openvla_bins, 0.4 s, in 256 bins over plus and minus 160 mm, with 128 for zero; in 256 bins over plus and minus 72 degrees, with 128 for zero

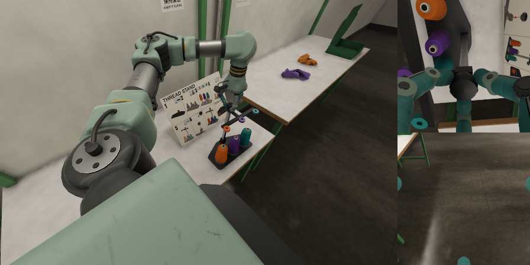R 637 261 65, 74 -22 63, 40 91 -15, 142, tips 0 -82 147, 71 41 147, -71 41 147. L 141 -120 649, 0 64 77, -90 -34 28, 26, tips 0 21 146, 18 -11 146, -18 -10 146. Base. Head 50 50. Camera 711, 0 -64 -77

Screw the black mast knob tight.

128 128 128 128 128 128 255 128 128 128 128 128 128 128 128 128 128 128 129 128 176 186 18 128 125 126 125 131 125 132 130 125 128 128 128 128 128
